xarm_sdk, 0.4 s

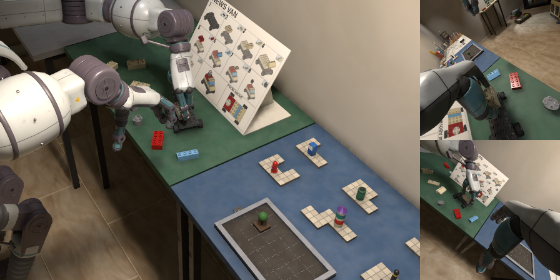R 342 -532 246, 0 0 -100, 100 0 0, 119, tips 21 -14 152, 30 130 154, 6 130 155. L 598 -362 85, 1 1 -100, 39 92 1, 38, tips 22 -18 153, 22 -95 155, 9 -56 79. Camera -180 -1359 1103, 49 55 -67, 75 -66 2
right.set_servo_cartesian([342.1, -531.6, 245.5, 180.0, 0.0, 90.0])
right.set_gripper_position(850)
right.move_thumb(21.3, -13.6, 151.9)
right.move_index(29.9, 129.6, 153.6)
right.move_middle(5.7, 130.3, 154.5)
left.set_servo_cartesian([597.9, -362.2, 84.7, 179.5, 0.2, 157.1])
left.set_gripper_position(269)
left.move_thumb(21.7, -17.5, 153.3)
left.move_index(21.7, -95.4, 154.6)
left.move_middle(8.7, -55.9, 78.8)

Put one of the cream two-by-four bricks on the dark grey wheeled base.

right.move_thumb(21.2, -13.5, 151.9)
right.move_index(30.0, 129.5, 153.6)
left.set_servo_cartesian([598.0, -360.4, 76.8, 179.7, -0.3, 157.7])
left.set_gripper_position(161)
left.move_thumb(23.5, -39.9, 150.3)
left.move_index(23.5, -75.7, 150.8)
left.move_middle(9.0, -55.7, 79.1)
